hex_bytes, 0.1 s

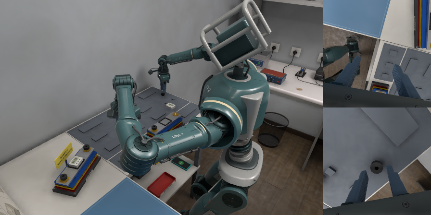R 23 804 1493, 1 100 1, -31 -1 95, 37. L -125 599 766, 0 100 0, -79 0 61, 63. Base. Camera 849, 1 54 84, 100 -2 0

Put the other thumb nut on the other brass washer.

8017FF860800800800A958008008008008008006C6800800800
